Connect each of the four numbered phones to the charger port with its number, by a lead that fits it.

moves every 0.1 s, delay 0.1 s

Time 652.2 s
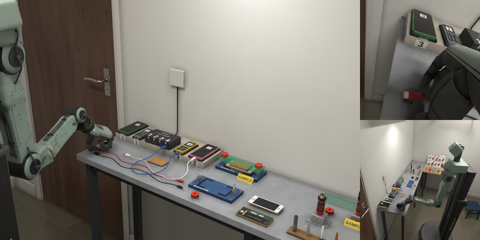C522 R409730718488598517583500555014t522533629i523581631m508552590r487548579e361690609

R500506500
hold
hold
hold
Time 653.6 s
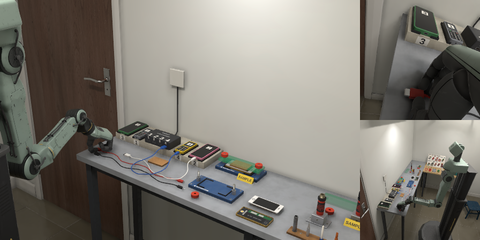C522 R409731718489598517583500555006t522537628i524572631m508552590r487548579e361690609

Rt501509496i502491495
Rt501509497i502491496m500500496r500500496
Rt500509497m500500496r500500497
Rt500508498i501492497m500500496r500500497
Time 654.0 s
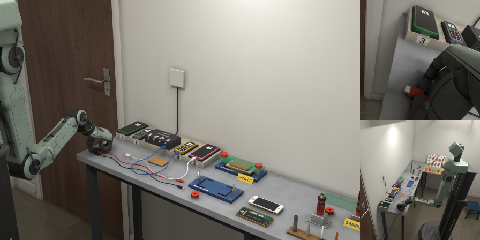C522 R409732718489598517583500555003t523539627i525571629m508552585r487549575e361690609

Rt500509497i501491496m500500496r500501497
Rm500500496r500501497
R500501500t500510496i501489495m500500496r500501497
R499499500m500500497r500501497
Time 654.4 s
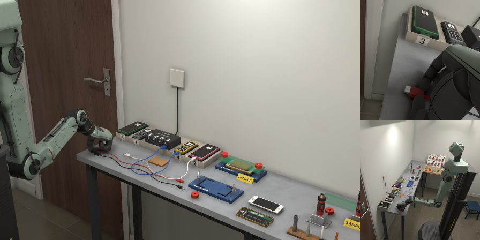C522 R409732718489598517583500555003t523539628i524571630m508552580r487549571e361690609

R499496500501501500500
R498493501502501500500t501508497i502491496m500501498r500501498
R496491503503502501500t500505498i501494497r500502498
R494488504505503501500t500504499i501495498m500502499
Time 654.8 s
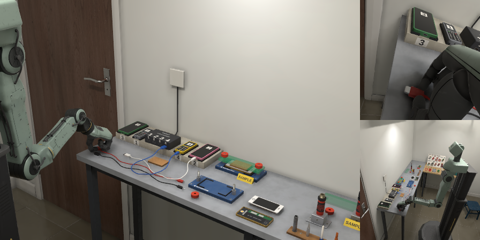C522 R408730718489597519584499554003t523539628i524570631m508553577r487551568e361690608

R492486506508504501500
R489484507509505501500
R488480508510506500500
R488476508511506500500
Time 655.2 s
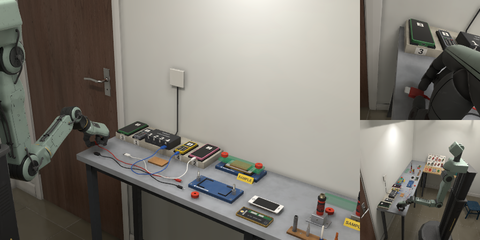C522 R404723722489594531588494548004t522539628i524571631m508554576r487552567e359691605

R487472509512506501500
R487467509512507500500
R487462509513508500500
R486459509514508500500i501495497r500500501
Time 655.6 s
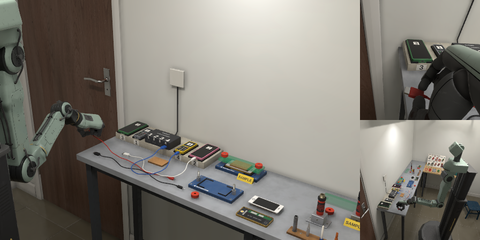C522 R398707727494586551593485534004t522539628i524571631m508554576r487552567e359691603

R486456510514508499500t500506498i501494497
R487454510513508499500t500507497i501493496
R489451508512508499500t501508497i502492496
R491448507511507498500t501509496i502491495
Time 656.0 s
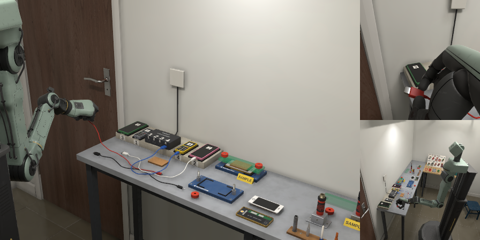C522 R393685731504574568596478519004t522539628i524570631m508554576r487552568e359691607

R493446506510506498500t501510496i502490495
R496444505508505498500
R499441504506504498500t501511495i502488494
R501440503505504498500t501511496
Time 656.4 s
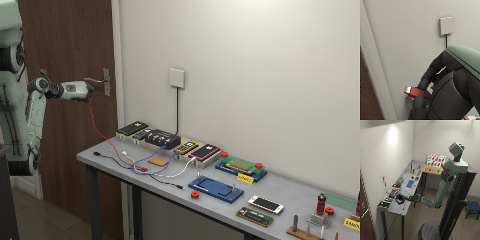C522 R391663734511565575596474508004t523539628i525570631m508554576r487552568e358689619

R501440503504504498500t501510496i502490495
R502439503504504498500t501511496i502489494
R504440503503503498500t500508497i501492496m500500499
R507442503502503499500t500505498i500494497r500500499
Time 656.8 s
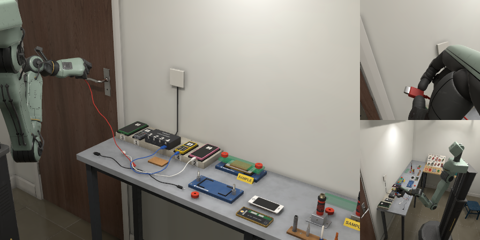C522 R392636735517560578596471501003t523540628i525570631m508554576r487552568e356683640

R511445503502504500500
R516450504502505500500
R520455504502506501500
R523459504501506502500
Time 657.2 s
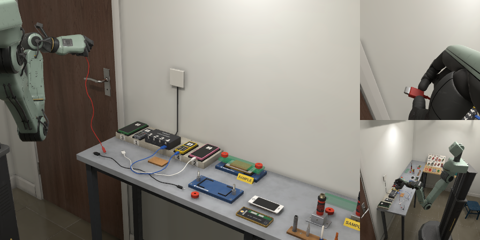C522 R398613736522558579596471494004t522539628i524570631m508554575r487552567e358671663

R525464504501506503500
R526469504502507503500
R526474504501507502500
R524479504501507502500
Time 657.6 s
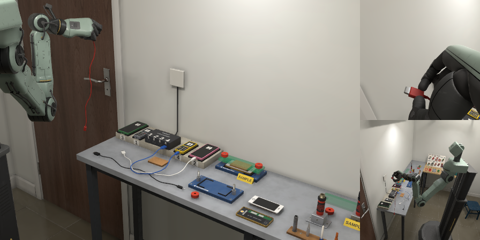C522 R409597738527557577596476484004t522539628i524570631m508554575r487552567e364658677

R523484504502507503500
R523489504502507503500
R522493503501506503500
R520496503501506503500
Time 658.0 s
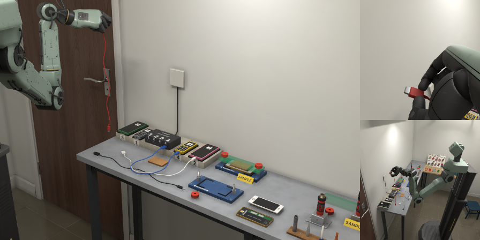C522 R420591740533557575594480474004t522539628i524570631m508554575r487552567e370651682

R517499503501505502500
R512500502501504501500
R508500501501502501500
R504500500500501501500
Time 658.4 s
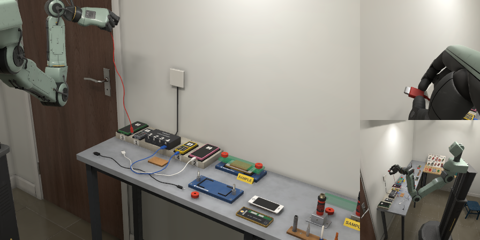C522 R427591741536557574593484467004t522539628i524570631m508554575r487552567e373649683

R502500500
hold
hold
hold
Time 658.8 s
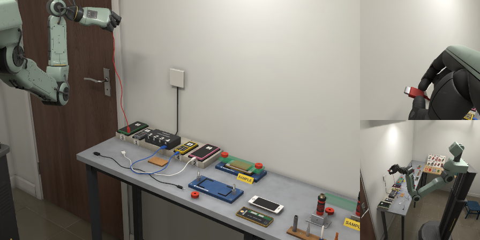C522 R428591741536558573593484467004t522539628i524570631m508554575r487552567e374649683

hold
hold
hold
hold
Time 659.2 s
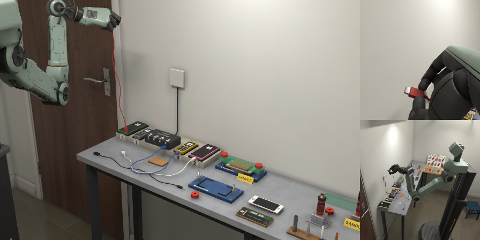C522 R428591741536558573593484467004t522539628i524570631m508554575r487552567e374649683

hold
hold
hold
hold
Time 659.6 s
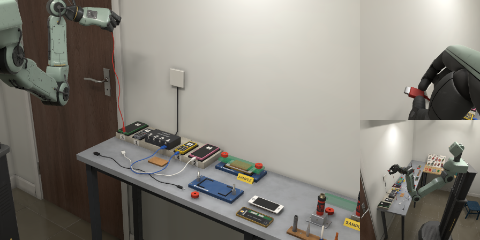C522 R428591741536558573593484467004t522539628i524570631m508554575r487552567e374649683

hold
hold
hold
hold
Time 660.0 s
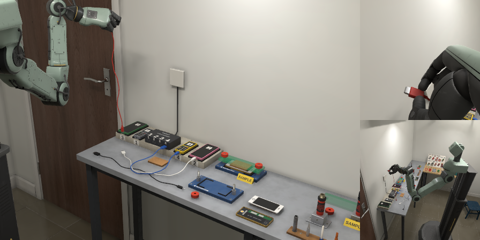C522 R428591741536558573593484467004t522539628i524570631m508554575r487552567e374649683

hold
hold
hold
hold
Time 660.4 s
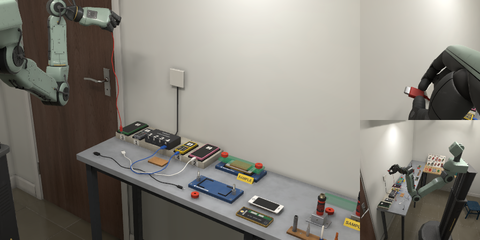C522 R428591741536558573593484467004t522539628i524570631m508554575r487552567e374649683

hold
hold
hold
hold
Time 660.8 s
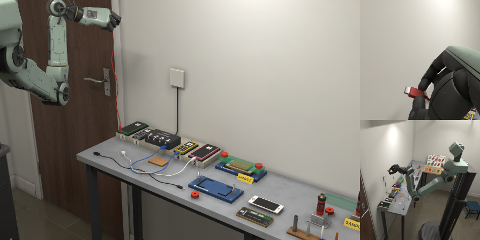C522 R428591741536558573593484467004t522539628i524570631m508554575r487552567e374649683

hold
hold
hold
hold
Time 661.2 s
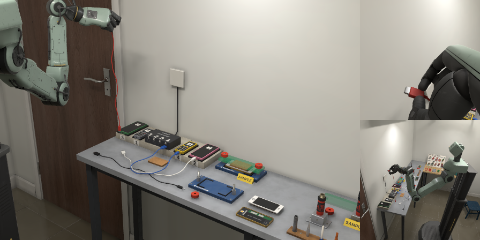C522 R428591741536558573593484467004t522539628i524570631m508554575r487552567e374649683

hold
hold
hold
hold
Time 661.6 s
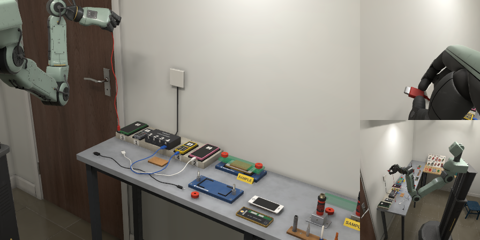C522 R428591741536558573593484467004t522539628i524570631m508554575r487552567e374649683

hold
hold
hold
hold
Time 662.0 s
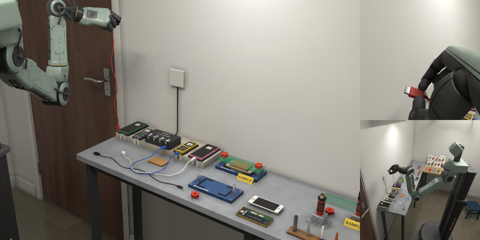C522 R428591741536558573593484467004t522539628i524570631m508554575r487552567e374649683

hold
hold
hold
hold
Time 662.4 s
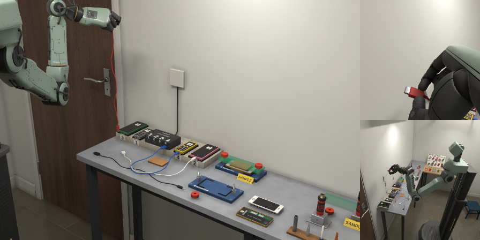C522 R428591741536558573593484467004t522539628i524570631m508554575r487552567e374649683

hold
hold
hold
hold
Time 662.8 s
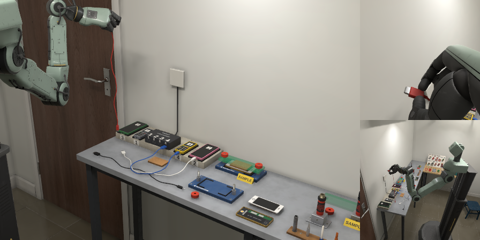C522 R428591741536558573593484467004t522539628i524570631m508554575r487552567e374649683

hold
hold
R500505500
R500511500
